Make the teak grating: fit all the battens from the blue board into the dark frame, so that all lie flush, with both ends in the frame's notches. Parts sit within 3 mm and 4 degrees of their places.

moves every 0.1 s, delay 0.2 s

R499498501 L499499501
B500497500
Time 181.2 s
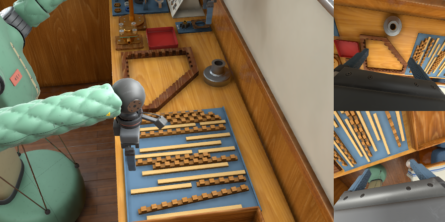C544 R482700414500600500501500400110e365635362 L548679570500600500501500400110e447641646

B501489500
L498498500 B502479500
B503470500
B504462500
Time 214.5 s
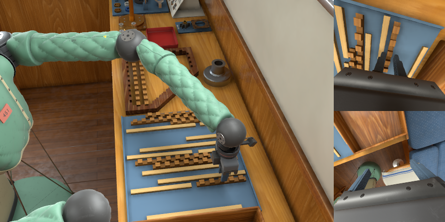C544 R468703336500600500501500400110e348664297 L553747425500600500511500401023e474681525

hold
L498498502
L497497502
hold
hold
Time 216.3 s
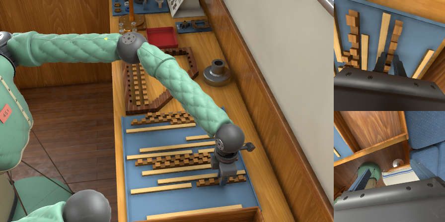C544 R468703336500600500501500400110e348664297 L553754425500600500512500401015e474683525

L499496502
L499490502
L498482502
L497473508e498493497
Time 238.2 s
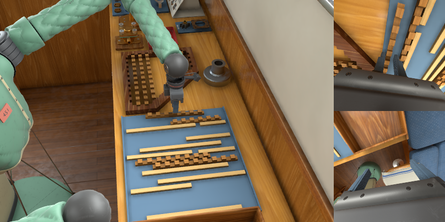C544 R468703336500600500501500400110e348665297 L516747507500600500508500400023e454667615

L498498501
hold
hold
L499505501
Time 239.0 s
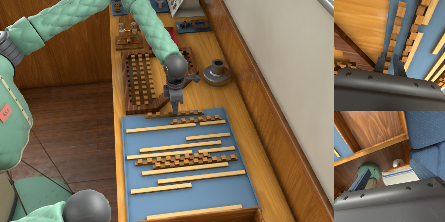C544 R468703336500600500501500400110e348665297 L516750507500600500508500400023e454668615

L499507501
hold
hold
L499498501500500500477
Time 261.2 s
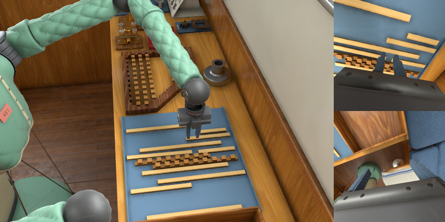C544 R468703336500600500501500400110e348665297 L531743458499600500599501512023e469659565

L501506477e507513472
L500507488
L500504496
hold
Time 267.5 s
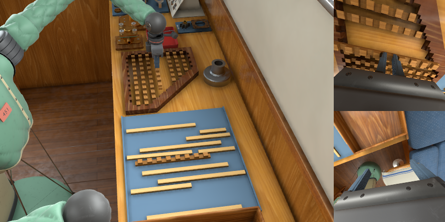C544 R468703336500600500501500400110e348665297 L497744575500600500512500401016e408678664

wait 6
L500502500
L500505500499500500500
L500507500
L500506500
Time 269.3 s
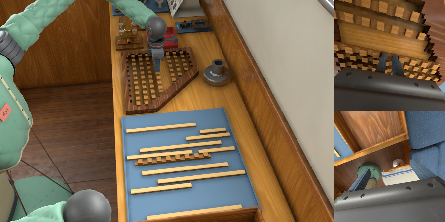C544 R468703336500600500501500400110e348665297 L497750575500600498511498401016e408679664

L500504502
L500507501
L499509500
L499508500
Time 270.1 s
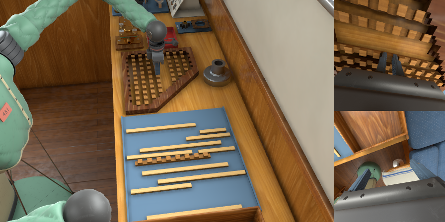C544 R468703336500600500501500400110e349665297 L497754575500600499512499401016e409681664

L499500501500500500510
L499500501500500500507
hold
hold
L499497500
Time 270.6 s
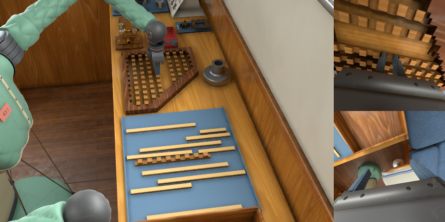C544 R468703336500600500501500400110e349665297 L497754575500600499512500401025e409681664

L499491500
L499483498
L501478489e510487492
L504478476
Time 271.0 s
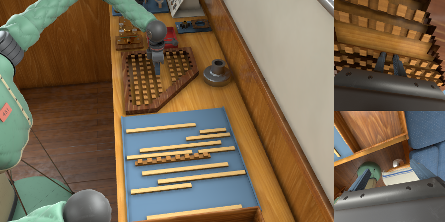C544 R468703336500600500501500400110e348665297 L498752575500600499512500401023e409680664

L507484462
L509490451
L509494447e542488468
L509497447e541487466
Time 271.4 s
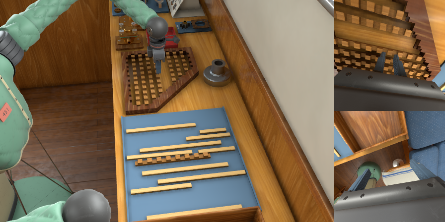C544 R468703336500600500501500400110e348665297 L500744562500600500512500401023e420674655

L509498447e541491464
L509498446e541493461
L509498447e539494460
L509499446e539495457
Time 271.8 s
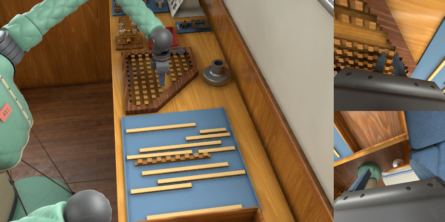C544 R468703336500600500501500400110e349665297 L503743538499600500512500401023e436669640

L509499447e537497456
L509499446e535497454
L509498447500500499500
L509498446
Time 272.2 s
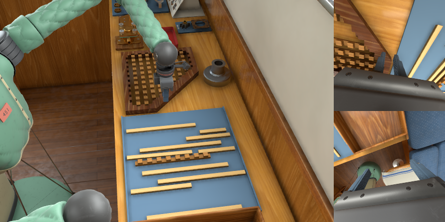C544 R468703336500600500501500400110e348665297 L507743513499600500512500401023e450665621

L509499447e529501451
L509499448e527502450
L509498447e525502448
L509498446e523504448
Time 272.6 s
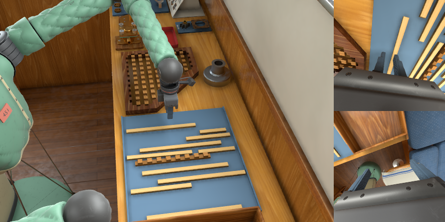C544 R468703336500600500501500400110e348665297 L511743486500600500512500401023e461665600

L509499448e521506447
L509500449e519507447
L508502457e515508453
L506503464e512509460
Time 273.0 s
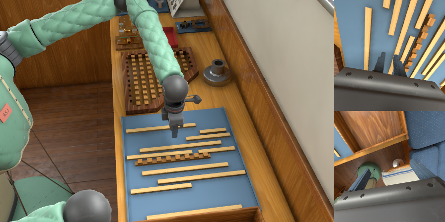C544 R468703336500600500501500400110e348665297 L514743465500600500512500401023e468665578

L503505476
L501507488
L500505496
hold
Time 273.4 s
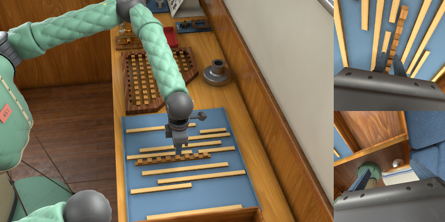C544 R468703336500600500501500400110e348665297 L516746451500600500512500401023e471667567

hold
hold
hold
L499504500
L499509500
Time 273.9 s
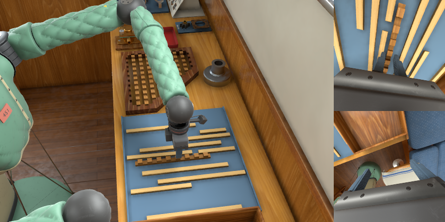C544 R468703336500600500501500400110e348665297 L516747450500600500512500401023e471668567

L499511501
L499510501
L499507501
L499504501
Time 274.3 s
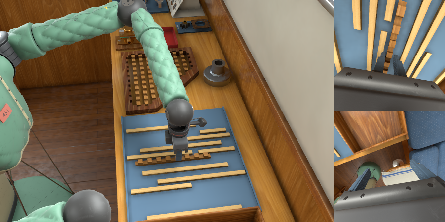C544 R468703336500600500501500400110e348665297 L516752450500600500512500401023e472671566

L499502501
hold
hold
L499498501500500500477
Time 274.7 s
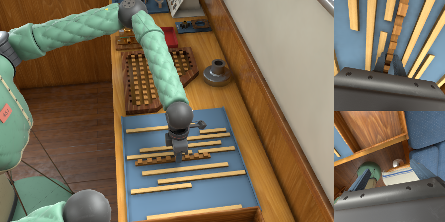C544 R468703336500600500501500400110e348665297 L516754450500600500512500401023e472672566

hold
hold
hold
hold
hold
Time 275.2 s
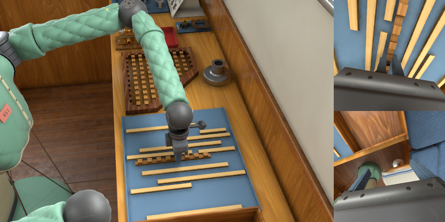C544 R468703336500600500501500400110e348665297 L516753450500600500512500401015e472672566

L499494501e501500494
L499487501e500496494
L498479505e499494498
L497472513e496491507
L496472526499497500500e493490519
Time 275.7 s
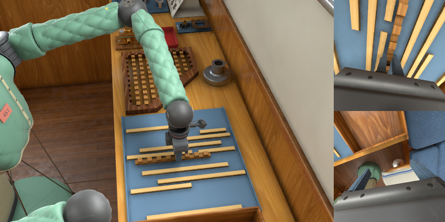C544 R468703336500600500501500400110e348665297 L516750450500600500512500401015e472668567

L494478541500492500500e490492532
L493486548500488500500e489494535
L493492547500485501500e488495534
L494496546500482501500
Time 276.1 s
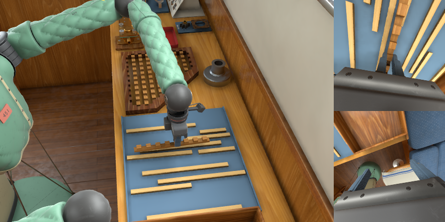C544 R468702336500600500501500400110e348664297 L515740463501600500520500402015e467663582

L494498545500482500500
L493499545500482500500e486499531
L493498545500481500500e485498530
L494498545501482500500e485499529
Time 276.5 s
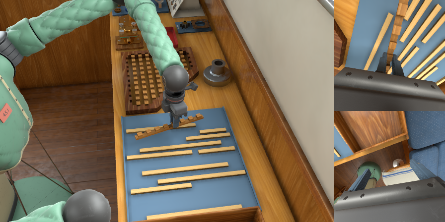C544 R468703336500600500501500400110e348665297 L513739483500600499545499411015e460660599

L494499545500482500500e484501529
L494499546500481501500e482500529
L493498545500482501500
L493498545500482500500
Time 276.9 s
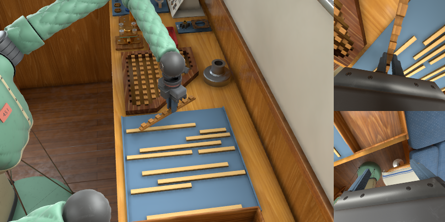C544 R468703336500600500501500400110e348665297 L512739506500600499571500429015e451659615

L493499546500481500500
L494498544500481500500e480501525
L494498544501482500500e480500523
L493499545501482500500e479503524
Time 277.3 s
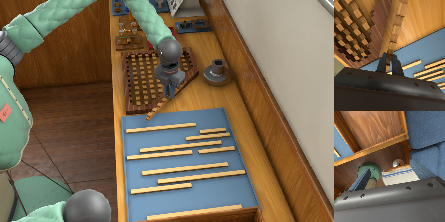C544 R468703336500600500501500400110e348665297 L510739523500600499586500449015e441660630

L493499545500482500500e478505524
L494499545500481500500e477506524
L494499545500481500500e478507522
L493499546500482500500e477507521
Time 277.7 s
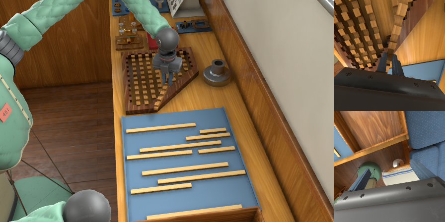C544 R468703336500600500501500400110e348665297 L508739543500600500597500475015e429661643

L493498547500482500500e476508521
L493500547500485501500e477509519
L493501549500489500500e476510519
L494501546501493500500e477511518
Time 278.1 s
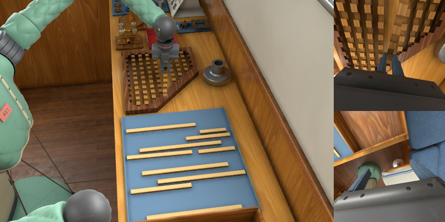C544 R468703336500600500501500400110e348665297 L506740566500600499600500505015e417664654

L494503541501497500500e482511514
L496507529e489509509
L497510517
L498508507500500500500
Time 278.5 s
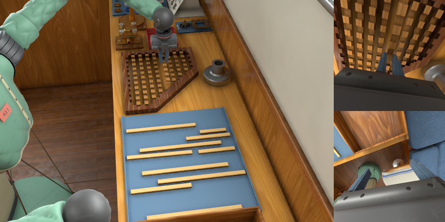C544 R468703336500600500501500400110e348665297 L505741582500600500599500512015e407669662

L499504503
hold
hold
hold
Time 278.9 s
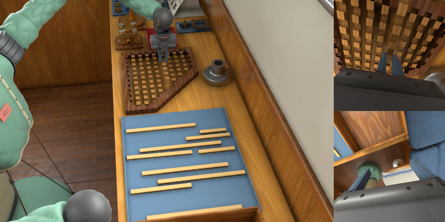C544 R468703336500600500501500400110e348665297 L504744585500600500599500512015e406670663

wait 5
L499501500
L499505500499500500500
L499507500
L499507500499500500500
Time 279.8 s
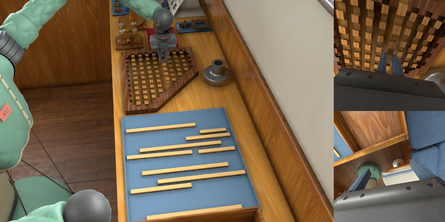C544 R468703336500600500501500400110e348665297 L504746584500600499599500512015e407671663

L499506499
L499505500499500499500
L499503501
L499501501
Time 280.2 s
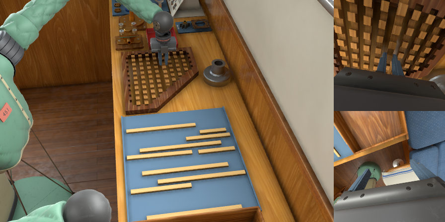C544 R468703336500600500501500400110e348665297 L505749584500600498599500512015e407672663

L499501502
L499501503
L499501504
L499501503501500500500
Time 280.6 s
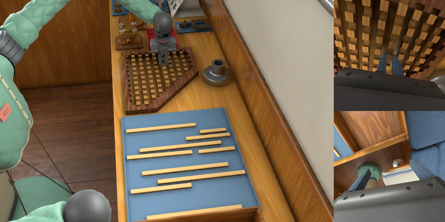C544 R468703336500600500501500400110e348665297 L505750584500600498599500512015e406673663

L499504501
L499507500501500500500
L499508500
L500507500e508497495
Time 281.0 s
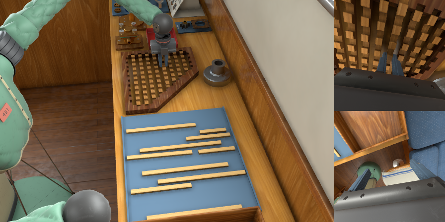C544 R468703336500600500501500400110e348665297 L505753585500600500599500512015e407673663

Le507498496
L499500500500500500500
hold
hold
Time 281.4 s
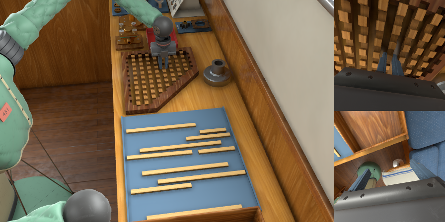C544 R468703336500600500501500400110e349665297 L505754585500600500599500512015e408673663

L499500501500500500510
L499500501500500500508
hold
hold
L499494500
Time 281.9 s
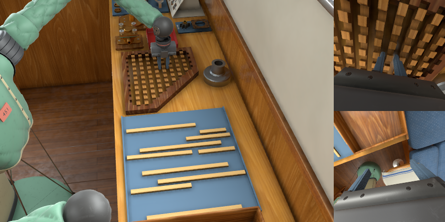C544 R468703336500600500501500400110e349665297 L505754584500600500599500512023e408673663

L499486500
L500480494500501500500
L502477483500502500500
L505481470500505500500e523487483
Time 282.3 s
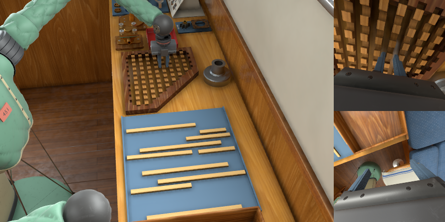C544 R468703336500600500501500400110e348665297 L505749583500600500599500511023e408672662

L507487459500511500500e531486477
L507493456500515500500e534490475
L507496457500518500500e532492476
L506498460499519500500e531493475
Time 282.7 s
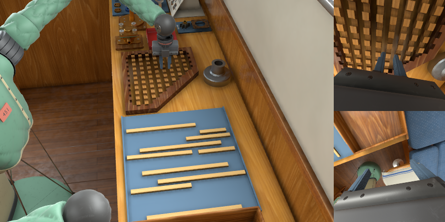C544 R468703336500600500501500400110e349665297 L507744567500600500600500497023e418666654

L506498461499519500500
L506498461500519500500
L506499460500519500500
L506499459499519499500e529497472
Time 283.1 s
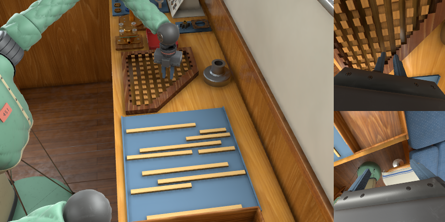C544 R468703336500600500501500400110e348665297 L510743546499600500593501464023e430663643

L506499461499519499500
L506498461500519500500
L507499461500519500500
L507499459499519500500e528501467
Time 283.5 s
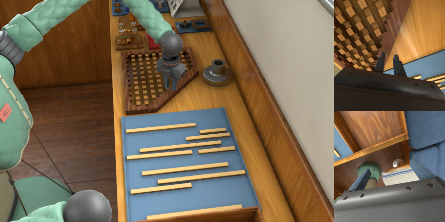C544 R468703336500600500501500400110e348665297 L512743530500600500581500442023e440662632

L506499461499519500500
L506498461500519499500
L506498460500519499500
L507498459500519500500e525504464
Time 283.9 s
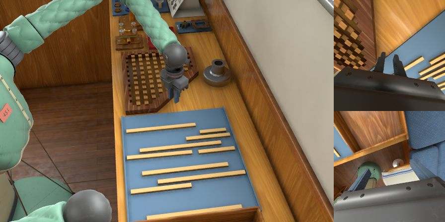C544 R468703336500600500501500400110e348665297 L515743510500600500558500418023e450662618

L507499460500519500500e524504463
L507498461499519499500e522506464
L506499460499519500500e521508464
L506500458500518500500e522509459
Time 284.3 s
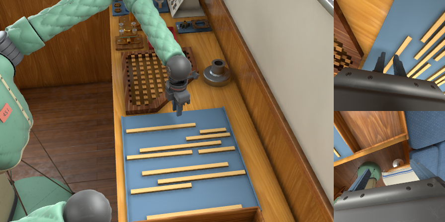C544 R468703336500600500501500400110e348665297 L518743494500600500535500406023e459663604

L507500454500515499500e522509455
L507502454500511499500e520509455
L506505460e517510459
L504508471499501500500e514512467
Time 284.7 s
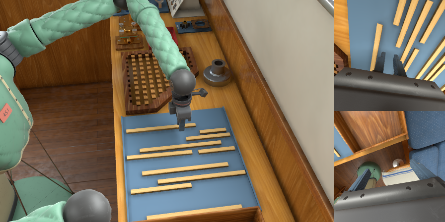C544 R468703336500600500501500400110e348665297 L521744474500600500513500401023e466665586

L502510484e510511478
L501507495
L500503499
L499500500
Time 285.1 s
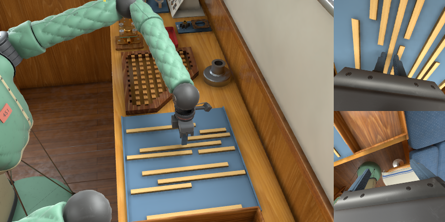C544 R468703336500600500501500400110e348664297 L522748465500600500512500401023e469668578

hold
hold
hold
hold
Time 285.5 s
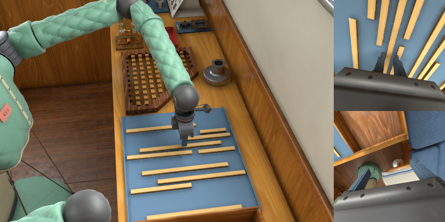C544 R468703336500600500501500400110e348665297 L522749465500600500512500401023e469668578

hold
hold
L499498501
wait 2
L498503501500500500497
L498507502
L498510502
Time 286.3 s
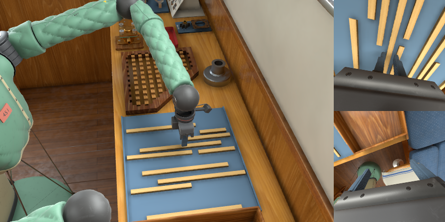C544 R468703336500600500501500400110e348665297 L522749465500600500512500401023e469668578

L499509501
L499507500
L499504501
L499501501
